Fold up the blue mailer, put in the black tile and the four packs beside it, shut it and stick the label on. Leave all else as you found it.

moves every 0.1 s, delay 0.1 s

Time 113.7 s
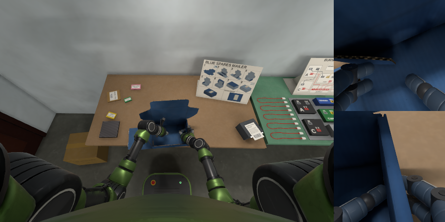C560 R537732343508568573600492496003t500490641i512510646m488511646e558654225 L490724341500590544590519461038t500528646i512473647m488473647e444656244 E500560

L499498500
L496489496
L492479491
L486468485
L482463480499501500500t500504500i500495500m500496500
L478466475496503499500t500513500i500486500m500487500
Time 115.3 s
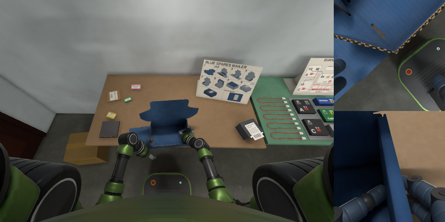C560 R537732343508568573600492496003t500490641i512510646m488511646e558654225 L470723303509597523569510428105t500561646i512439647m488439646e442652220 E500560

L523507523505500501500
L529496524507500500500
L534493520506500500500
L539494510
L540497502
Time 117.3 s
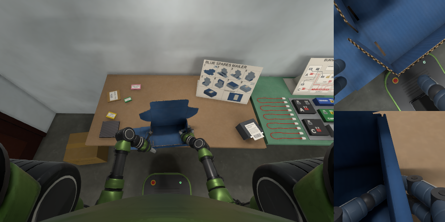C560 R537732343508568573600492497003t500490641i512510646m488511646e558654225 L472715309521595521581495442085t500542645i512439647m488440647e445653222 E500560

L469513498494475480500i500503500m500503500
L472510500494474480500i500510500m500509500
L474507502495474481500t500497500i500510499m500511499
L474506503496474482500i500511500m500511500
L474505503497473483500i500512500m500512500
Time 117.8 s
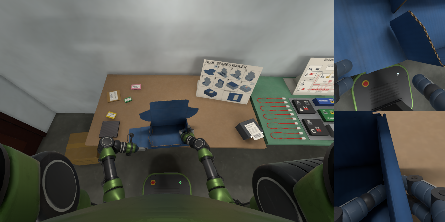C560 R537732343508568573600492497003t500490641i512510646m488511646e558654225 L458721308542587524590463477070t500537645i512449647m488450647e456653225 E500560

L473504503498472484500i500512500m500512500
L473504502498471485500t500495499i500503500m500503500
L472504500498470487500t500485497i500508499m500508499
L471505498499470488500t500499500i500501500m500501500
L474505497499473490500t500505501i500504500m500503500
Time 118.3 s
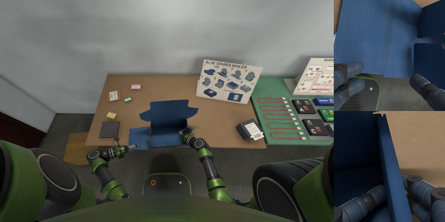C560 R537732343508568573600492497003t500490641i512510646m488511646e558654225 L446722310549577541579441516051t500530644i512462647m488463646e462653231 E500560

L478505497499477492500
L486503498499485496500
hold
hold
hold
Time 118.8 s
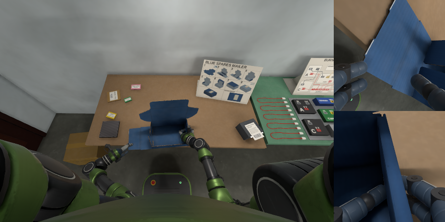C560 R537732343508568573600492497003t500490641i512510646m488511646e558654225 L437724309542572555563433539052t500535645i512465647m488466646e467653233 E500560

hold
hold
hold
L501500501
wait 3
R500507499502499501500 L500511500
R500507499503499501500 L500522498499500499500
R500507498504499501500 L500532498
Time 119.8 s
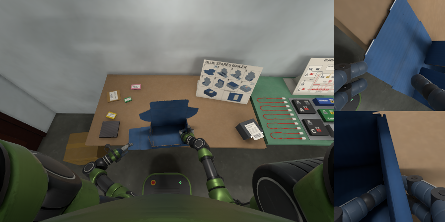C560 R537732343508568573600492497003t500490642i512510646m488511646e558654225 L438724309542572555564434539052t500535645i512465647m488466646e467653233 E500560

R499507498505499501500 L501533499498500499500
L509525505
L517513511
L522504514
L521498514
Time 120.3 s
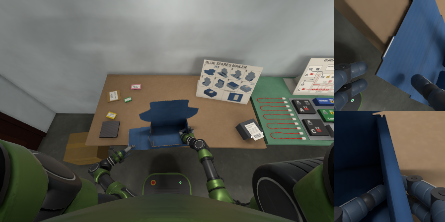C560 R537732343508566574600492496003t500490642i512510646m488510646e558654225 L440736309543573553563433540052t500535645i512465647m488466646e462654235 E500560

L514488510502501499500
L508478506504502499500t500499500
L504468504505504500500i500501500
L504465504505507501500t500496500i500500501m500504500
L502466510504509503500t500495499i500504500
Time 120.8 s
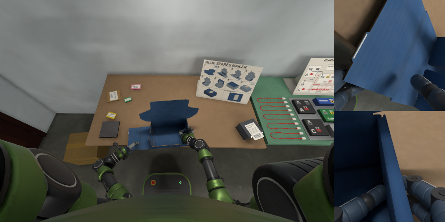C560 R537732343508566574600492496003t500490642i512510646m488510646e558654225 L446730313545571554563432537052t500535645i512465647m488466646e464653230 E500560

L501472518502510504500t500488497i500510498m500509498
L498480529500510504500t500483495i500515496m500513497
R499507499503500501500 L495488537499509504500t500485495i500513497m500513497
L492493536499506504500t500490497i500509498
L491497530499504503500t500494498i500506498m500507498
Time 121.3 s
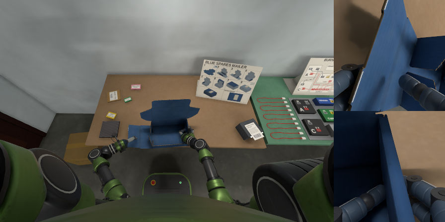C560 R537732343506566575600493497003t500490642i512510646m488510645e557654225 L446719322548572550572435526023t500517641i512477644m488477644e458654231 E500560

L494498518500502502500t500488497i500513497m500514497
L497499509i500513497
Lt500491498i500511498m500511498
L500500501t500493499i500509499m500509498
Lt500493498m500509498
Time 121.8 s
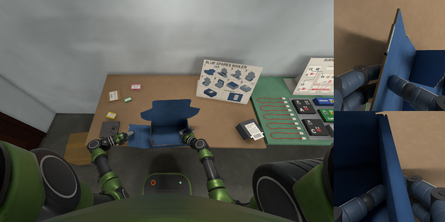C560 R537732343506566575600494497003t500490642i512510646m488510645e557654225 L444718330548574547574437523000t500505638i512489642m488489643e453655236 E500560

Lt500492497i500510498m500511497
Lt500491496i500511496m500512496
L502499501499501501500t500490496
L508492501497503505500t500489495m500512495
L515485501495505510500i500511496
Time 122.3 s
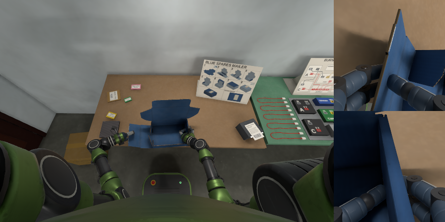C560 R537732343507566575600493497003t500490642i512510646m488510645e557654225 L444717330547575547575438523000t500505640i512491644m488490644e453655236 E500560

L521479502493507514500t500489495m500513495
L525478502492508515500m500514494
L528478502491509516500
L529480503491510516500
R498507498 L529481503492509514500t500487493i500509497m500516493
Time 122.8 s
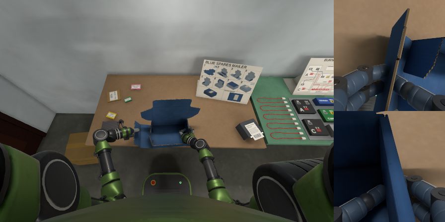C560 R537732343506566575600494498003t500490642i512510646m488510645e557654225 L453709330533588533589459519000t500506641i512492643m488488645e452655231 E500560

L526483503494507510500
L518489502496505505500
hold
Lt500484491i500509497m500518492
hold
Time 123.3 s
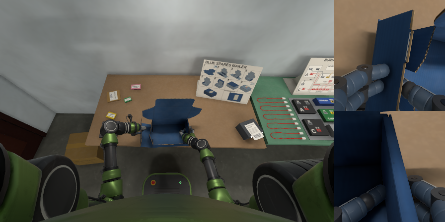C560 R537732343504566575600495499003t500490642i512510646m488509645e556654225 L460704331523594525595473514001t500507643i512491644m488487646e448655231 E500560

L502500499
L501501499500499497500
L492507499501497493500
L482515499503495487500
L473522498505493482500t500484490i500508498
L469527499506492480500
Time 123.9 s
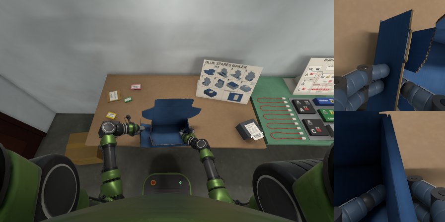C560 R537732343504566575600495499003t500490642i512510646m488509645e557654225 L457706331528592527593467515000t500507642i512492644m488487646e450655231 E500560

L468530498507491480500
L470532498507491481500t500489494i500506498m500513494
L473533499505491482500t500497499i500502499m500504499
L475532500503492485500t500502501i500500499m500499501
L473527501502493489500t500503501i500499500m500497501
